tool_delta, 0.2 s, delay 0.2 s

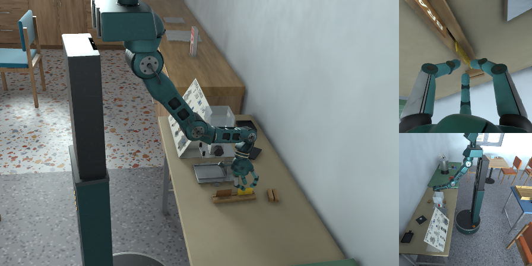R 297 1036 1315, 33 94 8, 67 -30 68, 26, tips 0 -21 152, 18 10 153, -20 11 152. Base. Camera 1114, 4 51 86, 100 -8 0

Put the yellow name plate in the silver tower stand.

R505493522500500500484t500508500i492495500m506496500 B500500500
